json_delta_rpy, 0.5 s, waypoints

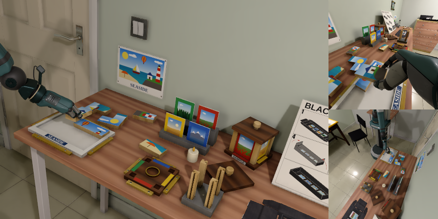R 497 463 94, -5 60 -80, 100 9 0, 27, tips 14 17 124, 15 74 125, 6 45 62. Base. Camera 1206 -217 664, -40 78 -48, 86 50 11

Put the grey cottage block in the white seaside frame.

{"arm": {"position": {"x": 21.7, "y": -33.3, "z": -18.8}, "rotation": {"roll": 0.0, "pitch": 0.0, "yaw": -3.6}, "grip": 0.12, "thumb": {"thumb_x": 0.8, "thumb_y": 13.0, "thumb_z": -1.9}, "index": {"index_x": 1.6, "index_y": -13.3, "index_z": -2.3}, "middle": {"middle_x": 0.0, "middle_y": 0.0, "middle_z": -0.1}}}
